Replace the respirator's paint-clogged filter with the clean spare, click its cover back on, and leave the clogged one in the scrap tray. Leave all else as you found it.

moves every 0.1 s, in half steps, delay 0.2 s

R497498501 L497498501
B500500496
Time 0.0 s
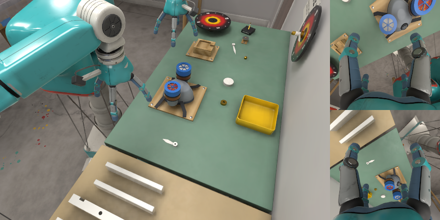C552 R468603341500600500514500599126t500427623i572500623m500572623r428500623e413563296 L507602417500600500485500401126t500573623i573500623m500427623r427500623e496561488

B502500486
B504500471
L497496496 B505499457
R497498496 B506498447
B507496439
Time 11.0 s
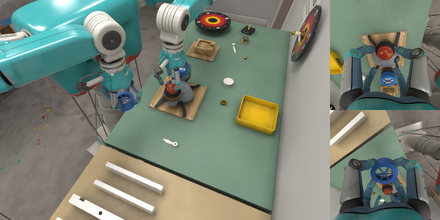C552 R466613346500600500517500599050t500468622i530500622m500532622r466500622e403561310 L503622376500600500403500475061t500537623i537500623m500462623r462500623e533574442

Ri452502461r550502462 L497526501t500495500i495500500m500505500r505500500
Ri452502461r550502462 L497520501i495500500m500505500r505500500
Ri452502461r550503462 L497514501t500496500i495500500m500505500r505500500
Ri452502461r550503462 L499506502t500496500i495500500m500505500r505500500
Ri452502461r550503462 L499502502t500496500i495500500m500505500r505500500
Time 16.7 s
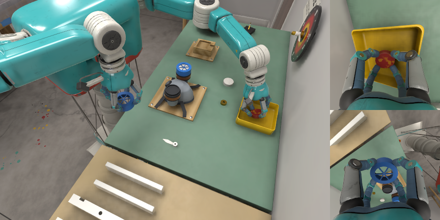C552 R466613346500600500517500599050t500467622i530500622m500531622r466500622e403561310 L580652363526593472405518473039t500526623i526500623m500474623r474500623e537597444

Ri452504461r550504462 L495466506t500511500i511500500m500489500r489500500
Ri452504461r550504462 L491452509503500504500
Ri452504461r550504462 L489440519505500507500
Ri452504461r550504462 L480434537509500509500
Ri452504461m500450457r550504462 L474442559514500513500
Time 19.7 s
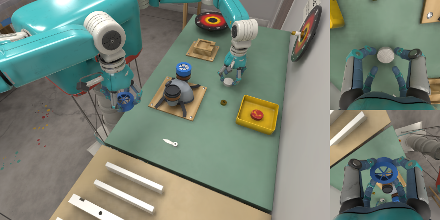C552 R466613346500600500517500599050t500467622i530500622m500531622r466500622e403561310 L565651408500600500403500475054t500534623i533500623m500467623r466500623e548591478

Ri452504461r550504462 L499506502t500495500i495500500m500505500r505500500
Ri452504461r550504462 L499502502t500495500i495500500m500505500r505500500
Ri452504461m500451460r550504462 Lt500495500i495500500m500505500r505500500
Ri452504460m500450456r550504462 Lt500499499i498500499m500502499r502500499
Ri452504460r550504462 Lt500495498i492500497m500508497r508500497
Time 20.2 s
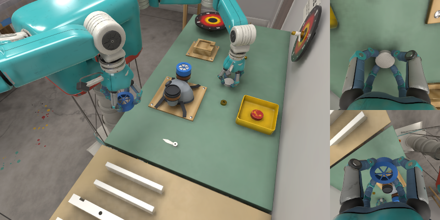C552 R466613346500600500517500599050t500467622i530500622m500531622r466500622e403561310 L565655408500600500403500475040t500526623i527500623m500473623r473500623e548593478

Ri452504460m500450457r550504462 Lt500490496i486500494m500515494r514500494
Rt500537480i452504461m500452462r550504463 Lt500487495i483500493m500518493r517500493
Ri452504461r550504463
Ri452504461r550504463
Ri452504461m500452461r550504462
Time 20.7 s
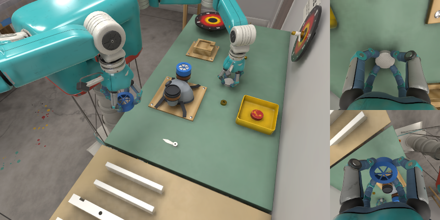C552 R466613346500600500517500599050t500466623i530500622m500530621r466500622e403561310 L565655408500600500403500475037t500525623i525500623m500475623r475500623e548593478

Ri452504461m500452462r550504463
Ri452504461r550504463 L499488502
Ri452504461r550504463 L497476501
Ri452504461r550504463 L495456497e500472500
Ri452504461r550504463 L487440494
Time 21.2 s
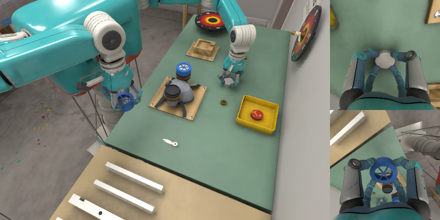C552 R466613346500600500517500599050t500466623i530500622m500530621r466500622e403561310 L565654408500600500403500475037t500525623i525500623m500475623r475500623e548593478

Ri452504461m500451459r550504463 L466428484
Ri452504461r550504462 L444426473
Ri452504461m500451460r550504463 L425432462
Ri452504460r550504462 L414444457
Ri452504460r550504462 L409452454
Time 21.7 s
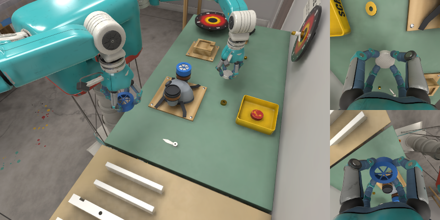C552 R466613346500600500517500599050t500466623i530500622m500530622r466500622e403561310 L558639404500600500403500475037t500525623i525500623m500475623r475500623e547584476

Ri452504460r550504462 L407456453
Rt500538479i452504460m500452462r550504462 L405456452
Ri452504461m500452461r550504462 L405456452
Ri452504461r550504462 L407458453
Ri452504461m500452462r550504462 L406460455499500502500
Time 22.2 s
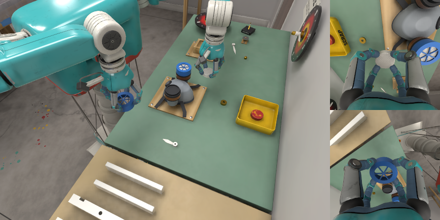C552 R466613346500600500517500599050t500466623i530500622m500530622r466500622e403561310 L534627392500600500403500475037t500525623i525500623m500475623r475500623e544578464

Ri452504461r550504462 L405464452
Ri452504461r550504462 L407474453
Ri452504461r550504462 L426504465e471490450
Ri452503461r550504462 L449530476e482506467
Ri452503461r550504462 L477536489
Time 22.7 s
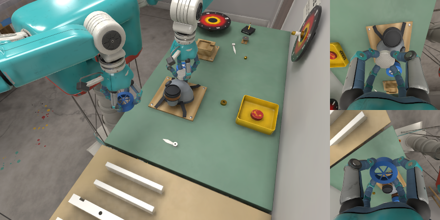C552 R466613346500600500517500599050t500467623i530500622m500530622r466500622e403561310 L509618380500600500403500475037t500525623i525500623m500475623r475500623e535572447

Ri452503461r550504462 L493530497
Ri452503460r550504462 L499514502
Ri452503461r550504462 L498504504
Ri452503460r550504462 L499500502
Ri452503461m500451462r550504462
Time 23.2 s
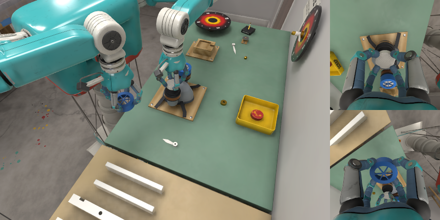C552 R466613346500600500517500599050t500466623i530500622m500530621r466500622e403561310 L503625376500600500403500475037t500525623i525500623m500475623r475500623e533575442

Ri452503460m500451460r550504462
Ri452503461m500452463r550503463
Ri452503460r550503462
Ri452503460r550503462
Ri452503460r550503462 L497498501
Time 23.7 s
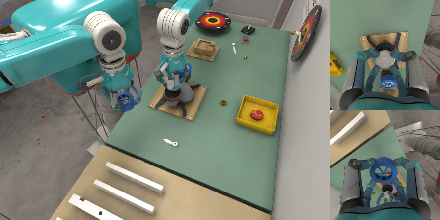C552 R466613346500600500517500599050t500466623i530500622m500530621r466500622e403561310 L503625376500600500403500475037t500525623i525500623m500475623r475500623e533575442

Ri452503460r550503462 L497506501
Ri452503460r550503462 L497514501
Ri452503460r550503462 L499514502
Ri452503460m500451460r550503462 L499512502
Ri452503460m500451462r550503462 L499510502
Ri452503460m500451460r550503462 L499508502
